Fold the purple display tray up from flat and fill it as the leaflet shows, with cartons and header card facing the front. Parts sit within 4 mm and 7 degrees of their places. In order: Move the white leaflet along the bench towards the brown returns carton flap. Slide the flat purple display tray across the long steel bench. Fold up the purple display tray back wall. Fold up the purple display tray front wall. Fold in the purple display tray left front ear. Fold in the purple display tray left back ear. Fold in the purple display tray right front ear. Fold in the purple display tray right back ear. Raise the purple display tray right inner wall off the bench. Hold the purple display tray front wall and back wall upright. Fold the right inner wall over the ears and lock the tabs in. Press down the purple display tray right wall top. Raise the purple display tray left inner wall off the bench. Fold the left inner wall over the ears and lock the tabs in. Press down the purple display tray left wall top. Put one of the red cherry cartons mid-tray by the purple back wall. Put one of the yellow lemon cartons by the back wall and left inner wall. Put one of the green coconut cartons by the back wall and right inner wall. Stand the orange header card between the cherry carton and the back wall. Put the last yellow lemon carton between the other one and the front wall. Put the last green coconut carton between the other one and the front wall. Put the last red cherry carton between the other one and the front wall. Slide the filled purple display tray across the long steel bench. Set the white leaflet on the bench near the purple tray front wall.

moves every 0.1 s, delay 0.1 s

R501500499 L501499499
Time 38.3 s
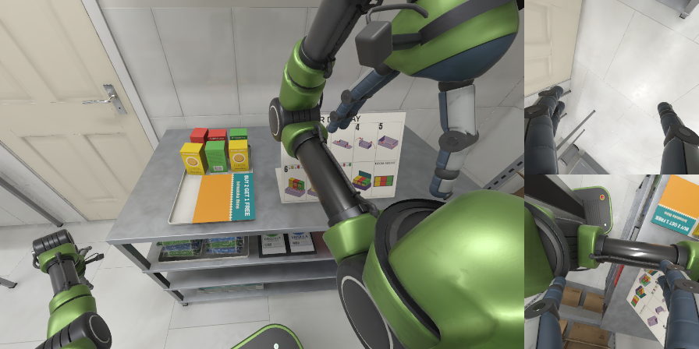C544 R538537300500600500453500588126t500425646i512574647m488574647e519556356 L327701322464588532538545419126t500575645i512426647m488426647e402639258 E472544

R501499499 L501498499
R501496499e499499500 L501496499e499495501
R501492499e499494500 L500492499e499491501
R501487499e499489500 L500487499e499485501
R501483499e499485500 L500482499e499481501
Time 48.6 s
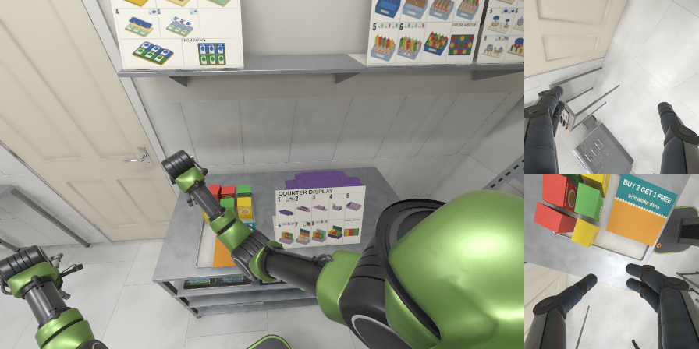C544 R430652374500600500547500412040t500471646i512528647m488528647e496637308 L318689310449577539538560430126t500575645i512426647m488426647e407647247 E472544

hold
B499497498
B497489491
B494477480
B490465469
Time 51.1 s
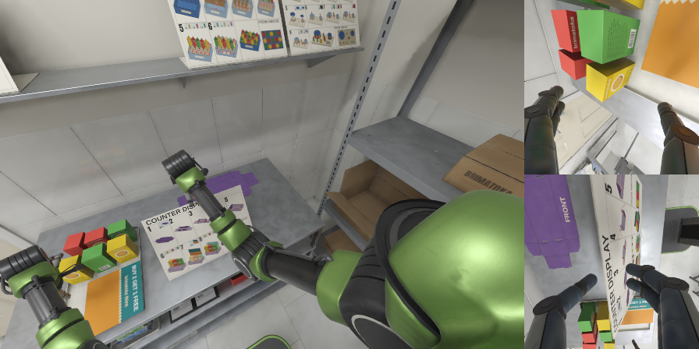C544 R430652374500600500547500412040t500471646i512528647m488528647e496637308 L319689311449577539538560430126t500575645i512426647m488426647e407647247 E473544

E573518
E595523
E595523
E572518
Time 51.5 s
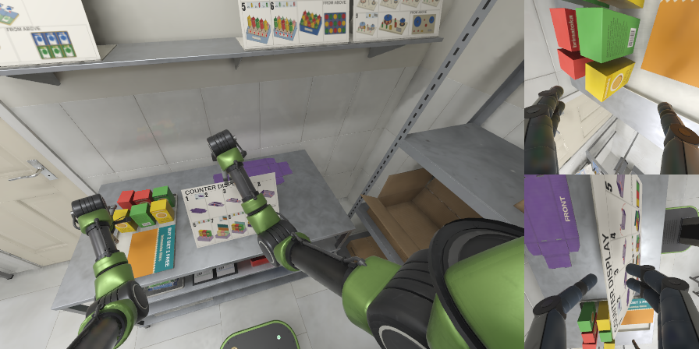C548 R473651389500600500520500402040t500471646i512528647m488528647e519636307 L348688359462577551517560422126t500575645i512426647m488426647e416646273 E489548

hold
hold
hold
hold
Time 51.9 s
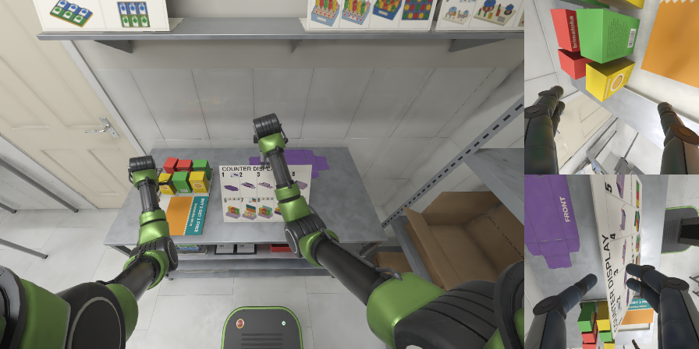C551 R504650392500600500501500400040t500471646i512528647m488528647e532635303 L376687386473577558501560420126t500575645i512426647m488426647e425645289 E500550

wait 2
R502502499t500501500i500499500m500499500
R503520503t500503500i500498500m500498500
R504539506t500506498i500495499m500495499
R503548504t500502500i500498500m500498500
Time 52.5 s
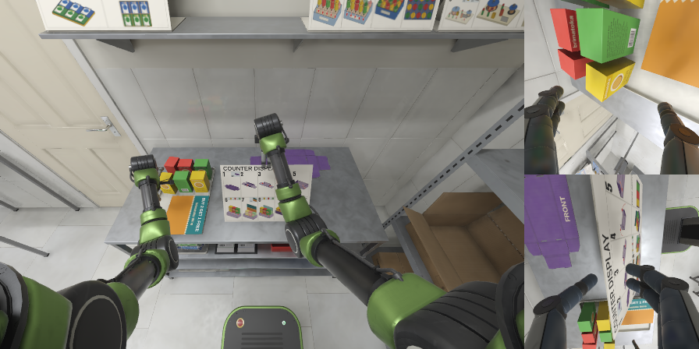C551 R505651392500600500501500400038t500472646i512527647m488527647e533635303 L376687387473577558501560420126t500575645i512426647m488426647e425645290 E500550

R503544500t500499500
R502530497i500501501m500501501
R502517496i500501500m500501500
hold
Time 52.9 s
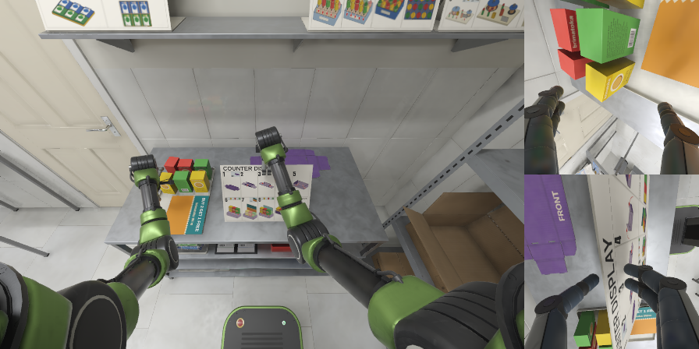C551 R505665393500600499501499400035t500473645i512525647m488525647e535638299 L376687387473577558501560420126t500575645i512426647m488426647e425645289 E500550

hold
hold
hold
Rt500504500i500495500m500495500
R501499499
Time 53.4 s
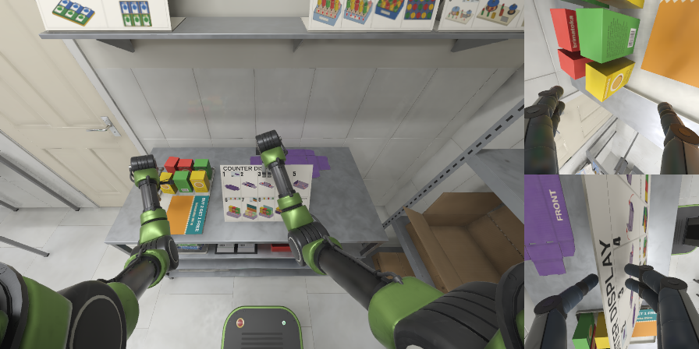C551 R505667393500600500501500400036t500473645i512526646m488526646e535639298 L376687387473577558501560420126t500575645i512426647m488426647e425645290 E500550

Rt500504500
Rt500504500i500495500m500495500
Rt500504500i500495500m500495500
Rt500504500
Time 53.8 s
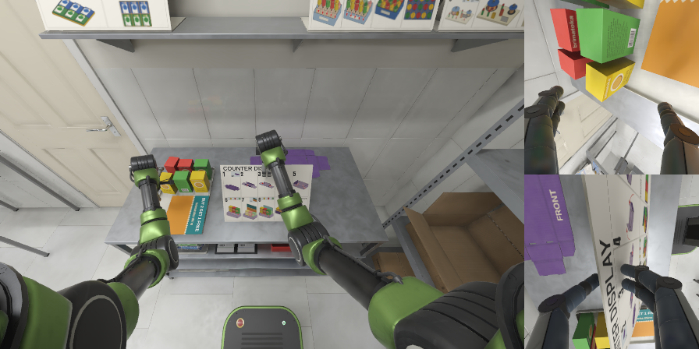C551 R505667393500600500501500400024t500478645i512520646m488520646e535639298 L376687387473577558501560420126t500575645i512426647m488426647e425645290 E500550

Rt500504500i500495500m500495500
Rt500504500i500495500m500495500
Rt500504500i500495500m500495500
Rt500504500i500501500m500501500
